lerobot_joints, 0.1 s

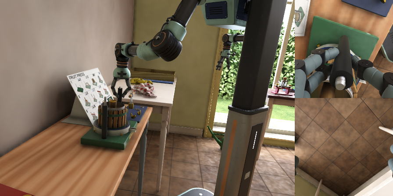R joints 6 57 77 57 -89 -101, 425 -591 1066, 0 0 -100, 0 100 0, 126, tips 0 -75 146, 12 74 147, -12 74 147. L joints -7 31 96 30 -87 61, 385 406 945, 2 2 -100, -53 -85 -3, 12, tips 0 16 145, 12 -15 146, -12 -13 146. Torso joints 945. Base. Camera -576 1003 1228, 75 -61 -25, -62 -78 7
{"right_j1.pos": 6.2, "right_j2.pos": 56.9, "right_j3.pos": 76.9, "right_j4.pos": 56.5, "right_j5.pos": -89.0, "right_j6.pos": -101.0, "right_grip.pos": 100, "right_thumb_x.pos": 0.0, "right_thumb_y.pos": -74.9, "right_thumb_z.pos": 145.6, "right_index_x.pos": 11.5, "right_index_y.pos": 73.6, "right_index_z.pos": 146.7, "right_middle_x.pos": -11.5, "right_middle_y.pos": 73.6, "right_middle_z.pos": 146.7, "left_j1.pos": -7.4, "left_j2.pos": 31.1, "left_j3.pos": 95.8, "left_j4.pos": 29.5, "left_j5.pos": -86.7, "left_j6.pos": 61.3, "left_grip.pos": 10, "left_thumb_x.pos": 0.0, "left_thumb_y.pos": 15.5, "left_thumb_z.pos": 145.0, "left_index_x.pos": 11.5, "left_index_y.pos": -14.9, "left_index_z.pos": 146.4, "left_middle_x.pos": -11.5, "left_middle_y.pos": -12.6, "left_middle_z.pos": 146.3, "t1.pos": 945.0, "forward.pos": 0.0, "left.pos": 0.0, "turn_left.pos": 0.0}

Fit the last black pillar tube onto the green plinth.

{"right_j1.pos": 6.2, "right_j2.pos": 56.9, "right_j3.pos": 76.8, "right_j4.pos": 56.5, "right_j5.pos": -89.0, "right_j6.pos": -101.0, "right_grip.pos": 100, "right_thumb_x.pos": 0.0, "right_thumb_y.pos": -74.9, "right_thumb_z.pos": 145.6, "right_index_x.pos": 11.5, "right_index_y.pos": 73.6, "right_index_z.pos": 146.8, "right_middle_x.pos": -11.5, "right_middle_y.pos": 73.6, "right_middle_z.pos": 146.8, "left_j1.pos": -6.9, "left_j2.pos": 29.0, "left_j3.pos": 92.2, "left_j4.pos": 27.4, "left_j5.pos": -83.8, "left_j6.pos": 59.4, "left_grip.pos": 0, "left_thumb_x.pos": 0.0, "left_thumb_y.pos": -2.5, "left_thumb_z.pos": 136.9, "left_index_x.pos": 11.5, "left_index_y.pos": -0.1, "left_index_z.pos": 140.6, "left_middle_x.pos": -11.5, "left_middle_y.pos": 1.3, "left_middle_z.pos": 140.5, "t1.pos": 945.1, "forward.pos": 0.0, "left.pos": 0.0, "turn_left.pos": 0.0}
